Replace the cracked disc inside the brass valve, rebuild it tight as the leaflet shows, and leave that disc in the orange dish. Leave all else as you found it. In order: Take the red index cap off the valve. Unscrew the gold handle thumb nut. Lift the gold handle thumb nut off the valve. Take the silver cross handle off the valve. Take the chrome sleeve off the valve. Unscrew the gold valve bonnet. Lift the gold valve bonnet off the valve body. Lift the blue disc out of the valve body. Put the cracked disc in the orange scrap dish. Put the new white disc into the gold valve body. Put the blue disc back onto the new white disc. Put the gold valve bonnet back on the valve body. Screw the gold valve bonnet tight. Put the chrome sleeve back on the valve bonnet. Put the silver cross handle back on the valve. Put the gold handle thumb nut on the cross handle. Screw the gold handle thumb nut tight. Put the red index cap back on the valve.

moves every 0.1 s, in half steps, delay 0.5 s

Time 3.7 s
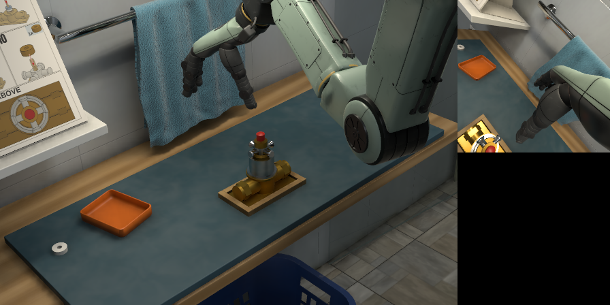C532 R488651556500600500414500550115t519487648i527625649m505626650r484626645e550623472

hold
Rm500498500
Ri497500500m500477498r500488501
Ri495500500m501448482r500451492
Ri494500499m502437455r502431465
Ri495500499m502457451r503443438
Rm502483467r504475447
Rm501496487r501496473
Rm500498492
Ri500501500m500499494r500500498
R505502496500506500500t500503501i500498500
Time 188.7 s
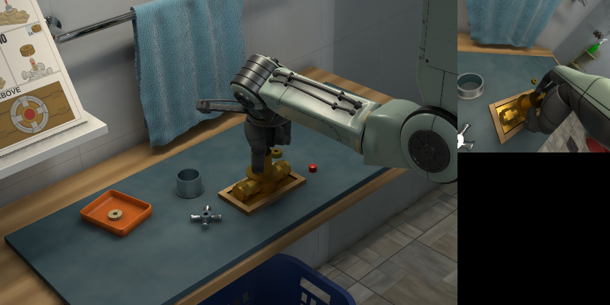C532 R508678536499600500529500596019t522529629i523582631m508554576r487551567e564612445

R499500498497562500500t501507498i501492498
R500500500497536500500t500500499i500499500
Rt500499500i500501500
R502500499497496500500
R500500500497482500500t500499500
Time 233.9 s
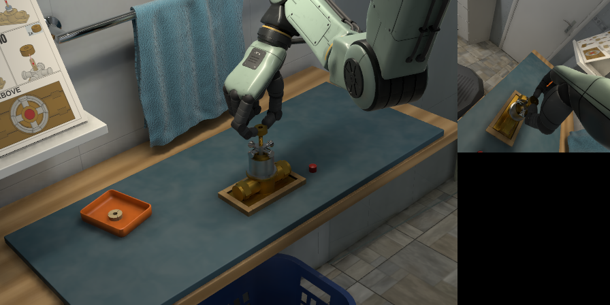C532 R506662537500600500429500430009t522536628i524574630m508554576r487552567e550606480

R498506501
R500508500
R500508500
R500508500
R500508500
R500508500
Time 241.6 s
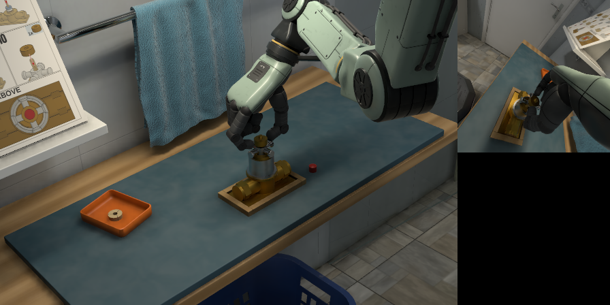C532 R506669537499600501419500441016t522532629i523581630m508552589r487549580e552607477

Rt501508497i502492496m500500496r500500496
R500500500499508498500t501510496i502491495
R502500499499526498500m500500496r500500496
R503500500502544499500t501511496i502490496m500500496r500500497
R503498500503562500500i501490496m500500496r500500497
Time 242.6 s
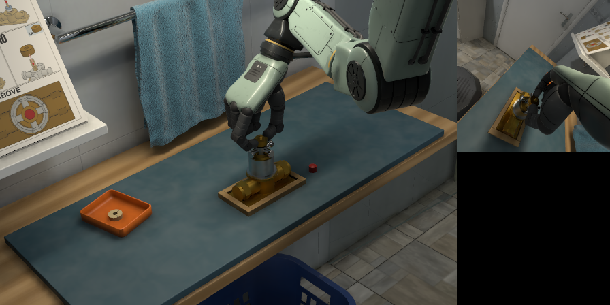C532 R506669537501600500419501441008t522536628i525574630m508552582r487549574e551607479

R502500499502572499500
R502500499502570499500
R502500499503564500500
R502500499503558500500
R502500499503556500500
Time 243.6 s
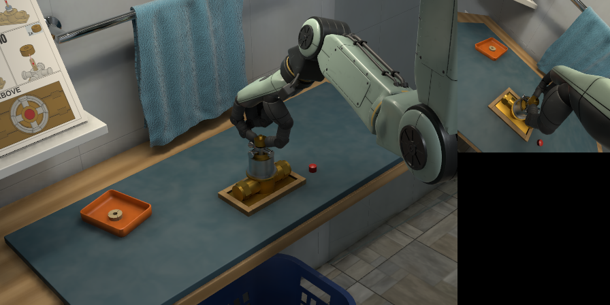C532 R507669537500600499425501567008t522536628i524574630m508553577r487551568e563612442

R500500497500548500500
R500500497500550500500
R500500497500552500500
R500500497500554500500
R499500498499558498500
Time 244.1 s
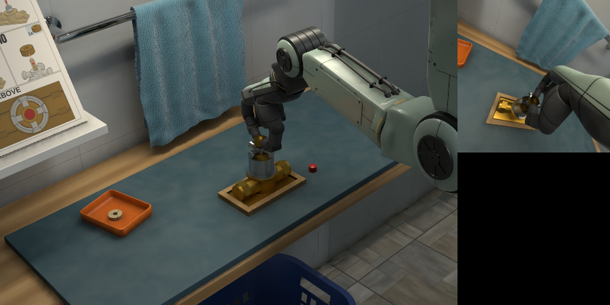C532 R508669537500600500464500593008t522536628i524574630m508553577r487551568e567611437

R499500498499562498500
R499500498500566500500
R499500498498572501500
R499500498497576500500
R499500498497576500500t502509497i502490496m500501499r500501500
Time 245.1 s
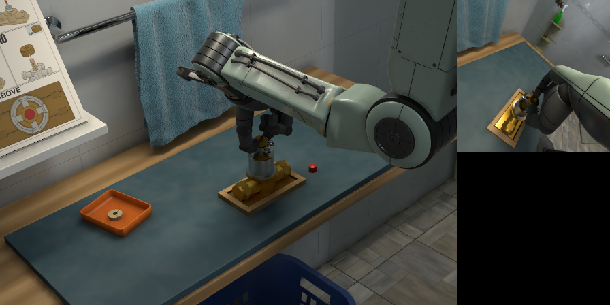C532 R508669536499600501568500573008t522536628i524574630m508553577r487551568e555612453

R501500502500464500500t500498499i499501499
R501500502500448500500t500493501i499506499m500500502r500500502
R501500502500434500500t500493500i499508500m500499507r500499506
R501500502501428502500t500497500i499505500m500500507r500499506
R501500502501428502500t501501500m500500507r500499507
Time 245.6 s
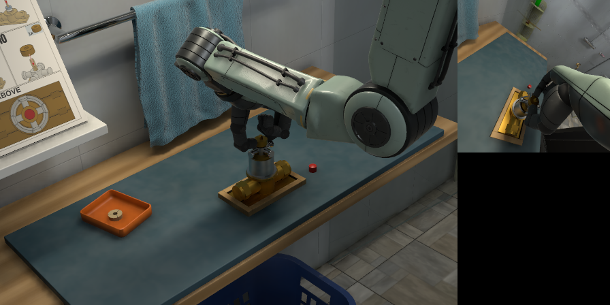C532 R507669536500600500583500556011t522535629i524576631m508553577r487551568e548611459

R501500502501432502500i500499500m500500506r500499506
R501500502501438502500t500501500
R501500502501442502500
R500500500501446502500m500500501r500500501
R498500501501450502500
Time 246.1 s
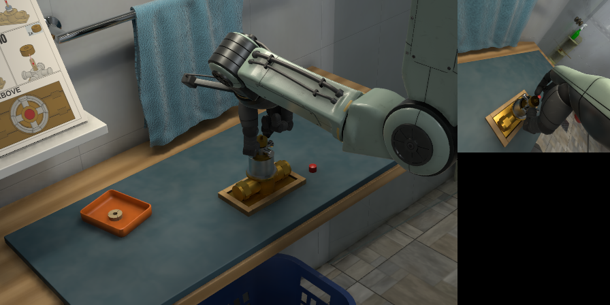C532 R508669536500600499546500589021t522528629i523584630m508552583r487550573e560612449

R500500503501452502500
R500500503500454503500
R498500501500454503500
R498500501500452500500
R498500501500452500500
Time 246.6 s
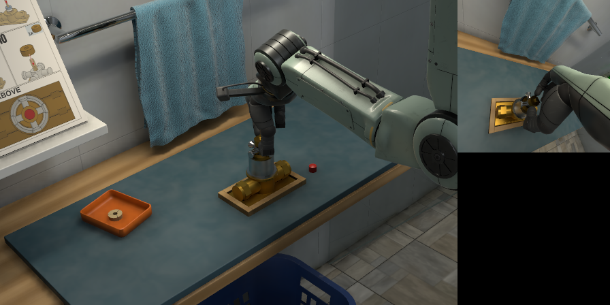C532 R508669537501600499484501599019t522529629i523583630m508552589r487548579e567612439

R498500501500450500500
R501500502500450500500
R501500502498446501500
R498500501498442501500
R498500501499436498500
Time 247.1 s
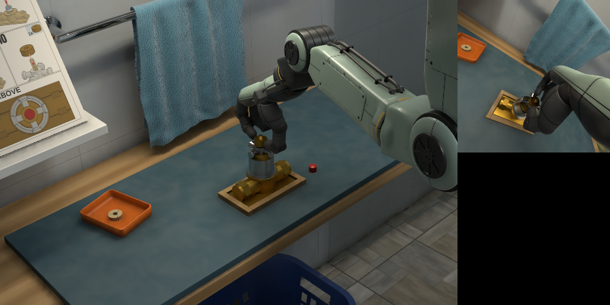C532 R507669537500600500445500584019t522529629i523583630m508552589r487549579e566612437

R497500500499430498500
R497500500497428500500
R497500500497426500500
R497500500499424498500
R499500498499426498500
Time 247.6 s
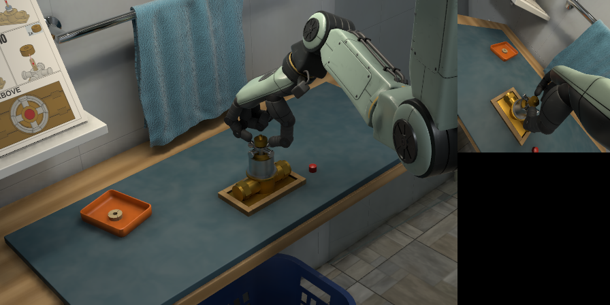C532 R507669537500600500409500541019t522529629i523583630m508552589r487549579e561612446

R499500498499426498500t500503500i500497500
R499500498499426498500t500505500i500495500
R499500498498434497500
R499500498498454497500t500503500i500495500
R499500498499474498500t500498500i500495500
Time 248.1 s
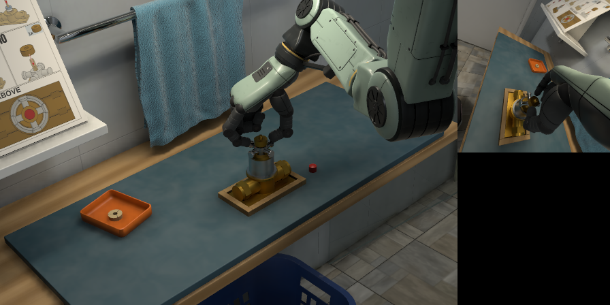C532 R506669537500600501404500471019t522529629i523583630m508552589r487549579e556610465

R500500497499490498500t500496500i500498500
Rt500502499i500498499m500500499r500500499
Rt501507498i501494497m500500497r500500497
Rt501511496i502491495m500500496r500500496
R500500500500508500500m500500496r500500496
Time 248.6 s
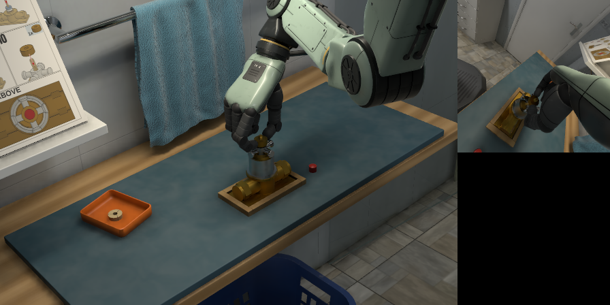C532 R506669537499600501435500424011t522534629i523577630m508552589r487549579e550606482

R500498500500528500500t501510497i502490496m500500496r500500497
R501498502500548500500m500500496r500500497
R503500500500564500500m500500496r500501497
R503500500500574500500t501509496m500500496r500501497
R503500500500576500500i501489495m500500496r500501497
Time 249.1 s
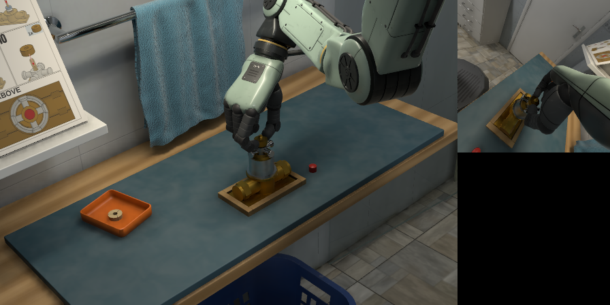C532 R506669537500600500436500423009t522535628i524575630m508552586r487549576e549605483

R503500500501576502500r500501497
R503500500503576500500t501509496m500501498
R503500500502576499500r500501498
R502500499502574499500
R503500498503570500500
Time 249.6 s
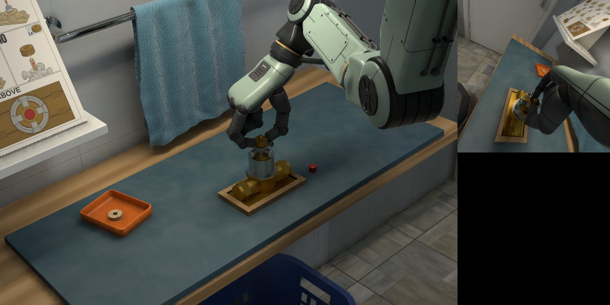C532 R506669537501600499405500469009t522536628i524575630m508552579r487550571e554609471

R503500498503562500500
R502500499502558499500
R502500499502556499500
R502500499503552500500
R500500497500548500500
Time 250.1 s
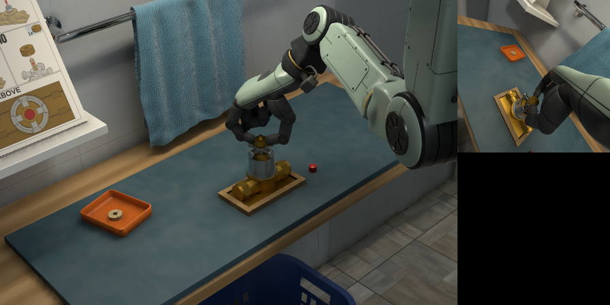C532 R507669538500600499408501539009t522536628i524575630m508553576r487551568e560612450

R500500497500546500500
R500500497502546499500
R500500497502548499500
R500500497500548500500
R500500497499550498500
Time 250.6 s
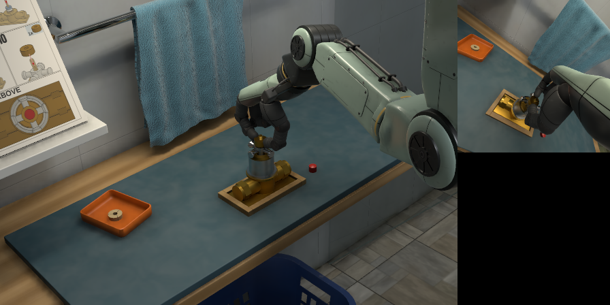C532 R508669537500600500441500581009t522536628i524575630m508553576r487551567e565612438

R500500497499552498500
R500500497499554498500
R500500497499558498500
R500500497499562498500
R498500497499568498500
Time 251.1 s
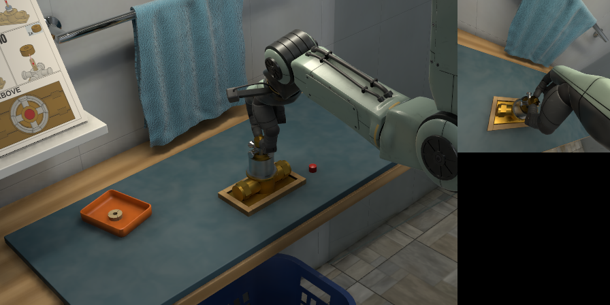C532 R508669537499600500483500599009t522536628i524575630m508553576r487551567e568611437

R498500497499574498500
R498500497499576498500
R498500497499574498500t501508497i502491496m500501499r500501500
R499500498497554500500t501503499i501496499
R499500498497528500500t500499500i500499500m500499500r500499500
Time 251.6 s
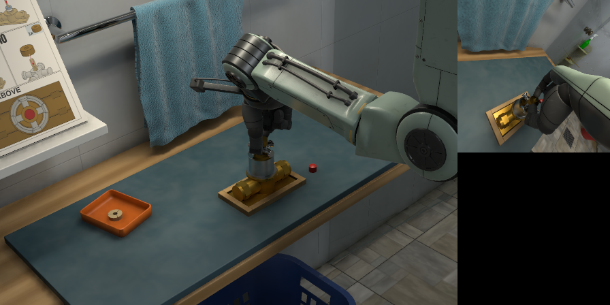C532 R508669536499600500532500595009t522536628i524575630m508553576r487551567e563612445

R500500500497506500500i500501500m500499501r500499500
R500500500497492500500t500499500
R500500500500478500500t500499500i500501500
R501500502500462500500t500498499i500502499
R501500502500446500500t500494500i499507499m500500503r500499502
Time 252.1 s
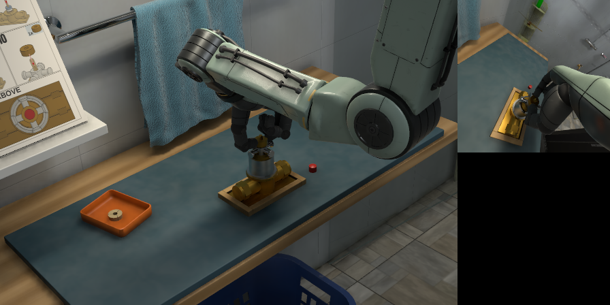C532 R508669536500600501585500553010t522536629i524575631m508554576r487552567e549611458

R501500502500432500500t500495500m500499507r500499506
R501500502501428502500t500498500i499504500m500499508r500497508
R501500502501428502500m500500507r500499507
R501500502501432502500t500501500m500500506r500500506
R501500502501440502500r500500504
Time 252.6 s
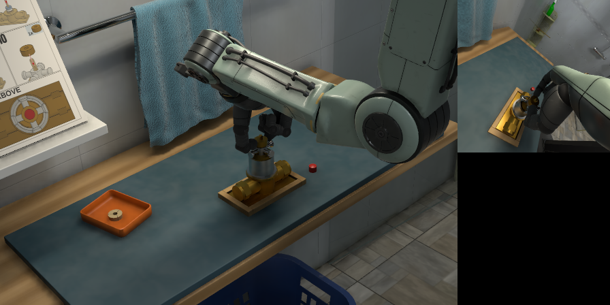C532 R508669536500600500572500569014t522533628i524578630m508553577r487551567e552611456

R500500503501444502500
R500500503501446502500
R500500500501450502500
R500500500501452502500
R500498503501454502500
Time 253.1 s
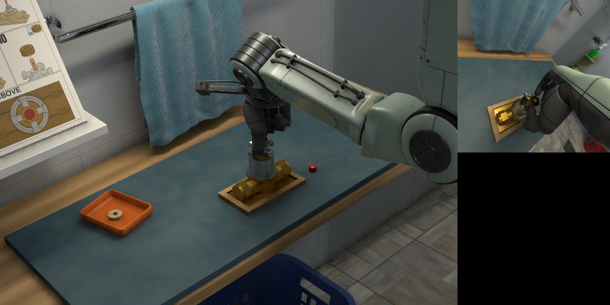C532 R508669536501600499514501599019t522530628i523583630m508552588r487549578e565612443

R500500503500454503500
R498500501498452501500
R498500501500452500500
R500500503500452500500
R498500501500450500500
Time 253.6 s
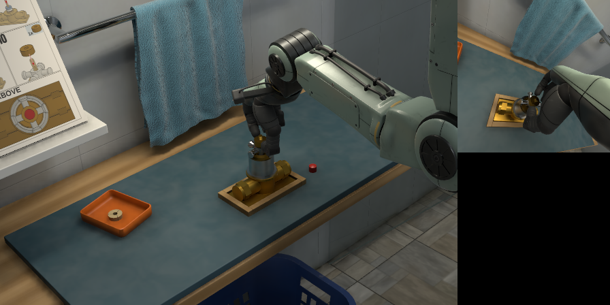C532 R508669537501600500465500594019t522530628i523583630m508552589r487548579e567611437

R498500501500444500500
R498500501498440501500
R498500501497436500500
R498500501499430498500
R498500501499428498500
